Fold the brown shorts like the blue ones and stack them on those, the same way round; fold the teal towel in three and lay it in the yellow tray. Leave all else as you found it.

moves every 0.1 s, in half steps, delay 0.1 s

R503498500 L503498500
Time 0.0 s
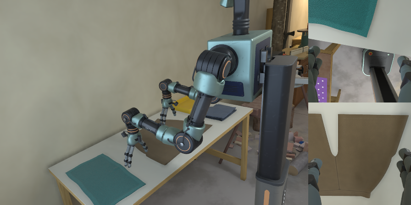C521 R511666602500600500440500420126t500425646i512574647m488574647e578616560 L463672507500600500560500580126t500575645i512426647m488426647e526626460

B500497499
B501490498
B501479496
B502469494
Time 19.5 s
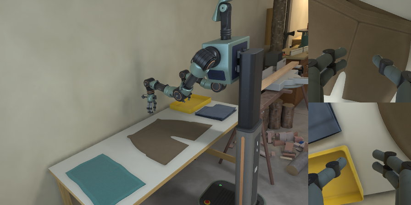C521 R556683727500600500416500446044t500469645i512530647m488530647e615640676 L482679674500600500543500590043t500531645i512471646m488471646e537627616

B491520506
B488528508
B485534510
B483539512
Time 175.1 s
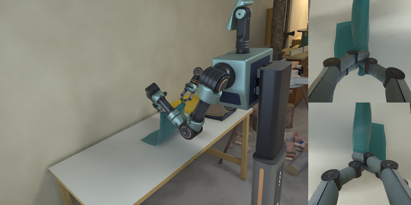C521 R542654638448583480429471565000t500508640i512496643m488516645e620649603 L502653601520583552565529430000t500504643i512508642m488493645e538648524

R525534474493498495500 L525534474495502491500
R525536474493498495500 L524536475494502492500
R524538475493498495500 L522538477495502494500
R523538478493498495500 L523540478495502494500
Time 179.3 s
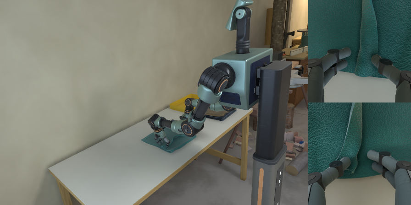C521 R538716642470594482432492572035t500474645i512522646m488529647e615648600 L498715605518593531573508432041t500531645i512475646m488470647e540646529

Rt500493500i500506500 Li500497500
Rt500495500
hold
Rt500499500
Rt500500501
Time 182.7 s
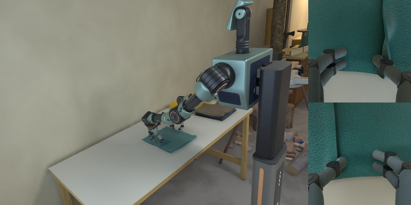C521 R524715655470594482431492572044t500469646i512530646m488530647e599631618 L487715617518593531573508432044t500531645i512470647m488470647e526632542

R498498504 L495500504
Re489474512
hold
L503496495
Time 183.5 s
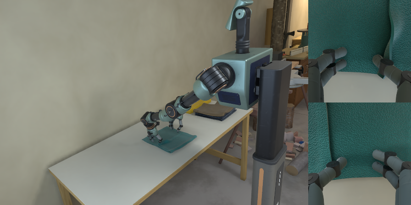C521 R522716657470594482432492572044t500469646i512530646m488530647e593619624 L485716618518593531573508432044t500531645i512470647m488470647e522626546

B501500500
B507502499
B518504496
B532507494
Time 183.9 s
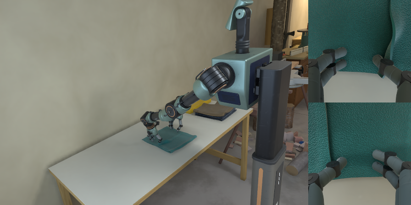C521 R522715658469594482432491573044t500469646i512530646m488530647e593619625 L485715619518593531573508432044t500531645i512470647m488470647e521626546

B542510492
R494504505 B547511491
B548511491
B545510492
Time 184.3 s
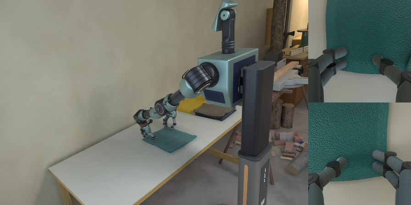C521 R508716671469594483434492574044t500469646i512530646m488530647e581619634 L470716633519593530571508430044t500531645i512470647m488470647e507625557

B537509493
B525506495
B513503497
hold
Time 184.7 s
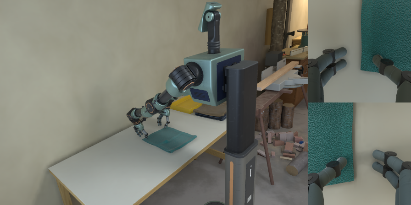C521 R498716681469594483435492575044t500469646i512530646m488530647e569619644 L459716643520593529570508429044t500531645i512470647m488470647e494626568

hold
hold
hold
hold
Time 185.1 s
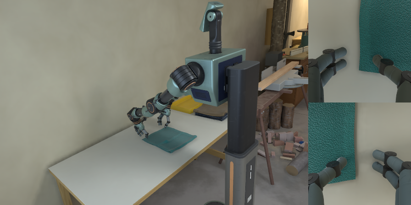C521 R499715680469594484435491575044t500469646i512530646m488530647e568619644 L461715643519593530569508429044t500531645i512470647m488470647e494626569

R503498497502500499500t500503499i500499500m500498500e508520488 L502498496498500501500t500499500i500502500m500502500
R509496492502500496500t500505499i500495500m500495500e516540476 L505496493497500503500t500495500i500505500m500506500
R516494484505500493500t500505500e519546469 L512496490494500505500
R520494483506500492500t500501500i500500501m500499500e516542466 L515494487491500508500t500499500i500501500m500501500
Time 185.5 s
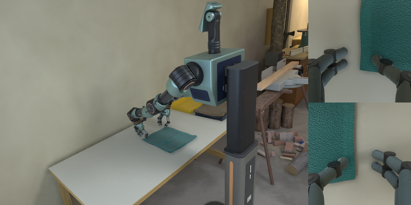C521 R500716680471594484435492575038t500472645i512527646m488527647e570624641 L460716643518594528569508428038t500529645i512473647m488473647e494627568

R520496483508498491500t500508498i500495499m500494499 L515494487491500508500t500492498i500506498m500506498
R520496486508498488500t500501500i500499500m500499500 L514496489489500509500t500499500i500501500m500501500
R514496489508500488500t500507499i500494499m500494499 L510498490489500509500t500494499i500505499m500506499
R514498489508500488500t500497501i500500501m500501500 L509498492489500509500t500502501i500499501m500499501
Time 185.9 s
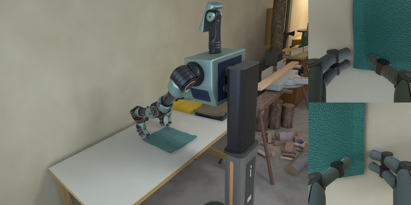C521 R504715677478597490434493574030t500477645i512524646m488523646e573632634 L463715640512597521569507428030t500524645i512477646m488477646e499632567

R512498490508500488500 L509498492489502509500
R514498491508500488500 L509496492488502510500
R511498494508500488500i500501500 L509498492488500510500
R508502494508500488500 L509502495489500509500i500499500m500499500
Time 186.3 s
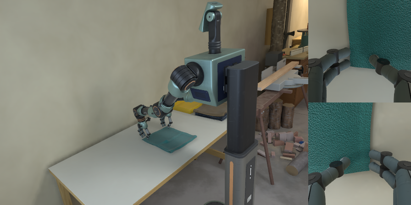C521 R506716676487599495433495574032t500475645i512524647m488524646e573634630 L464716639506599513568505427031t500525645i512476646m488476647e503632568

R506510495507500489500 L505510496489500509500
R506516495507500489500 L505516496491500508500
R505514496505498493500 L505514496494500505500
R503508495503498495500 L503508495495500504500
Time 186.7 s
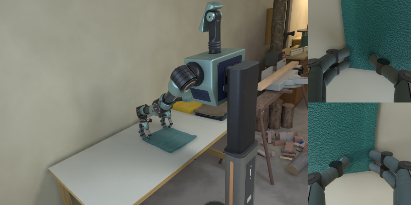C521 R507718675495600500433496574032t500475645i512524647m488524646e570633629 L465718639500600505568504427032t500525645i512476646m488476647e503629572

R505506496
L503506495
Rm500501501 Lt500501501
Rt500498501
Rt500502501i500495500m500497501 Lt500497501i500504500m500504500
Rt500503501m500495500 Lt500496500m500505500
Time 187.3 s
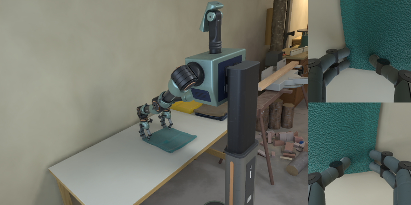C521 R507719675496600501432497573032t500476645i512525647m488524647e569631630 L465719638499600504568504427032t500525645i512475646m488475647e502626574

R503504497t500504501i500494500m500494500 L502506496t500496500i500505500m500505500
Rt500505500i500494500m500494500 Lt500495500i500505500m500505500
Rt500506500i500494500m500494500 Li500505500m500505500
Rt500506500i500494500m500494500 Lt500496500i500505500m500505500
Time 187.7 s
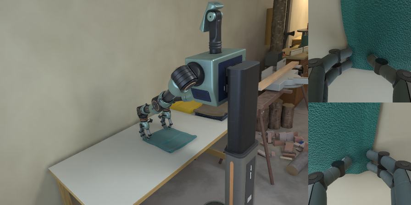C521 R507718675497600501432497573023t500479646i512519647m488519647e569631630 L465718638499600504568503427024t500521645i512480646m488480647e502625575

Rt500505500i500494500m500494500 Lt500496500i500505500m500505500
Rt500505500i500494500m500494500 Lt500496500i500505500m500505500
Rt500505500i500494500m500494500 Lt500496500i500505500m500505500
Rt500505500i500494500m500494500 Lt500496500i500505500m500505500
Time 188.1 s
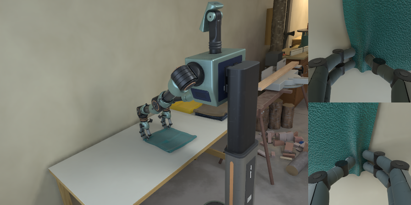C521 R507718675497600501432497573011t500485646i512512647m488513647e569631630 L465718639499600504568504427014t500518645i512485647m488486647e502625574

Rt500505500i500494500m500494500 Lt500496500i500505500m500505500
Rt500505500i500494500m500494500 Lt500496501i500505500m500505500
Rt500501499i500493499m500493499 Lt500496501i500505500m500505500
Rt500501499i500492499m500492499 Lt500501500i500506500m500506500
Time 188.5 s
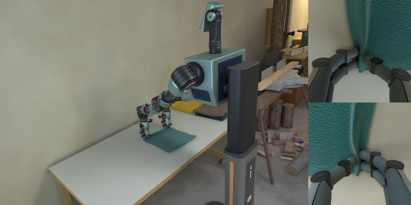C521 R507718675496600502432496573003t500488646i512508648m488508648e569631630 L465718639499600504568504427006t500514645i512490647m488491647e502625574

Rt500515493i500488494m500488494 Lt500501499i500506499m500506499
Rt500527486i500481489m500480489 Li500507499m500507499
Rt500536478i500474483m500474483 Lt500499500i500507499m500507499
Ri500474484 Lt500494498i500505497m500506497
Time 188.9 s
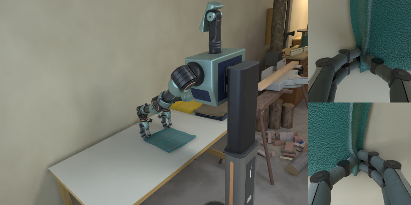C521 R507718675496600501432497573000t500488646i512505647m488505647e569631630 L464718639499600504568504427004t500516645i512494647m488494648e502625574

Rm500475485 Lt500481492i500514492m500515492
Lt500470484i500523487m500524486
R504504499 Lt500467481i500526485m500525485
Lt500468481
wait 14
R504502499498500501500 L502502493
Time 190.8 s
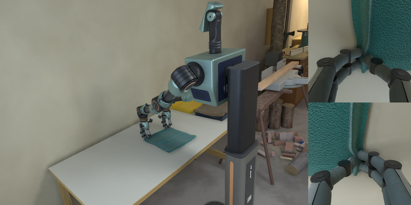C521 R507718675496600501432497573000t500488646i512505647m488505647e569631630 L465718639499600504568504427000t500514645i512496646m488497646e502625574

R506496498497502503500 L504498492502500496500
R507488496497502505500 L502490493506500495500
R509480495495500509500 L504480492508500494500
R511468494492500512500 L505468488511500491500
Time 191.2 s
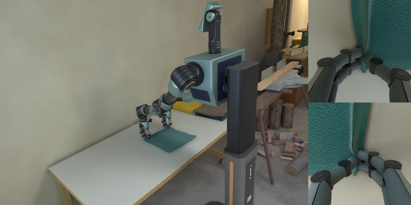C521 R507717675494600499433496574000t500489646i512505647m488504647e571633628 L465717639501600506568504427000t500514645i512496646m488497646e503629572

R512462493491500515500 L507460486515500490500
R515458490490500516500 L507458486517500489500
R517460486488500517500 L510458487515500487500
R517460486490500516500t500533479 L512460483515500487500
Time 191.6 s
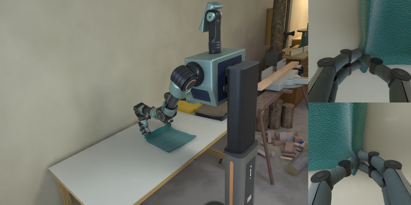C521 R510709673483598492433494574000t500489646i512505647m488504647e578640625 L466709637509598517568506427000t500514645i512496646m488497646e508638564

R520462483493500514500 L515462480514498491500
R522462479493502514500 L519464476512498493500
R525464474493502514500 L524464472512500493500
R527468473493500511500 L524468470512500493500
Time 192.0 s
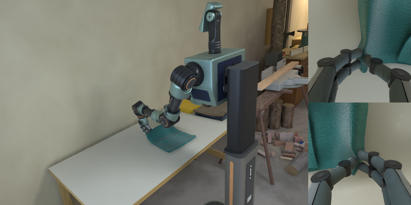C521 R513701669472595487435491575000t500489645i512505647m488504647e586646621 L470701632515595527570509429000t500514645i512496646m488497646e511644556

R528470474493500511500 L524470470511498494500
R530474473495502512500 L526474468511498494500
R528478471496502511500 L527478470509498495500
R529478469496502508500 L529478469509498495500
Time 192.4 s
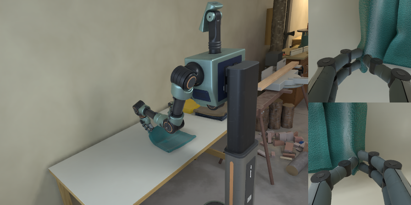C521 R519695663464592484436488576000t500489645i512505647m488504647e594650616 L475695626519592535571512430000t500514645i512496646m488497646e516649548

R531478469496502508500 L527480467507498496500
R533482468496502508500 L529482466507500496500
R532486466499502508500 L532486466509500498500
R532492466498500507500 L532492466509498498500
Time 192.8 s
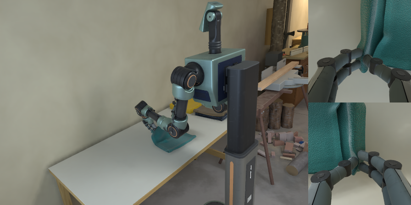C521 R525691657458589483438486577000t500489645i512505647m488504647e602654610 L481691620521589540572514432000t500514645i512496646m488497646e522653539

R532496466498500507500 L530498465506498498500
R531504469499502506500 L527504467504498499500
R530510470 L529508469504498499500
R528514471500500503500 L527512470
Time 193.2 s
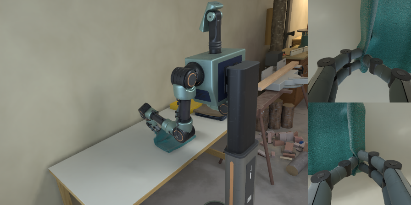C521 R532691650454587483440484578000t500489645i512505647m488504647e610656603 L488692613521587545573516434000t500514645i512496646m488497646e528655531

R525514474498500504500 L524516472503500500500
R522516477500502503500 L519516476504500499500
R519514482500502503500 L516514482
R513510487 L510510487
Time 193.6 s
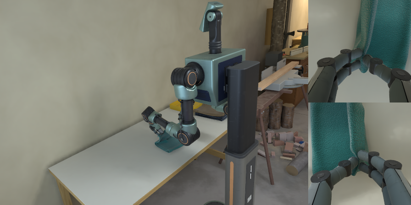C521 R537695644452586483441483579000t500489645i512505647m488504647e617656597 L492695607521586547573518434000t500514645i512496646m488497646e534656523

R508506494 L508506494
L505502496
hold
hold
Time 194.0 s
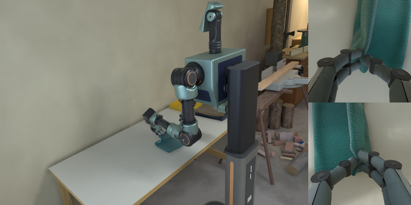C521 R538696643451586483441482579000t500489645i512505647m488504647e619656595 L494696606521586547573517434000t500514645i512496646m488497646e535656522

hold
B499500500
L500498500
R498498501 L498498501 B498500500
R495498504 L495498504 B497500500
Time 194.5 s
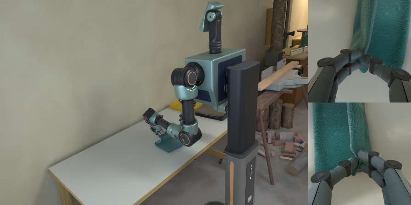C521 R538696643451586483441482579000t500489645i512505647m488504647e619656595 L494696606521586547573517434000t500514645i512496646m488497646e535656521

R494498505 L494498505 B495500500
R494498505 L492498506 B494499500
R492498506 L492498506 B493499500
R490498510 L489498509 B492500500
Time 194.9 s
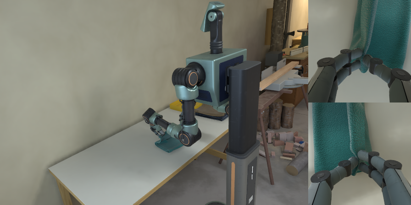C521 R538696643452586483441482579000t500489645i512505647m488504647e619656595 L494696606522586547573517434000t500514645i512496646m488497646e535656521

R489498515 L487498513 B490500499
R486498514 L485498513 B489500499
R486498514 L485496513 B488499500
R484496516 L484498516501498502500 B488499500
